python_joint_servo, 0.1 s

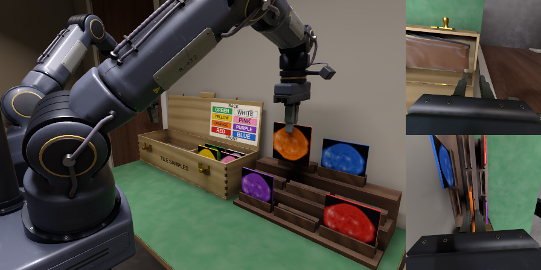R joints 19 42 29 66 -40 80 -78, 580 -295 252, 0 -1 -100, -100 0 0, 6. L joints 3 42 -30 72 7 51 -28, 585 413 188, 21 0 -98, 0 100 0, 28. Torso joints 572. Base. Camera -38 -610 412, 66 71 -25, 73 -68 -3
right.servo_j([0.335, 0.741, 0.505, 1.148, -0.705, 1.390, -1.358])
right.gripper.move(0.006)
left.servo_j([0.045, 0.733, -0.519, 1.252, 0.130, 0.885, -0.489])
left.gripper.move(0.028)
torso.move(0.572)
base.move(0.000, 0.000, 0.000)

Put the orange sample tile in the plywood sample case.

right.servo_j([0.241, 0.750, 0.502, 1.197, -0.701, 1.376, -1.240])
right.gripper.move(0.004)
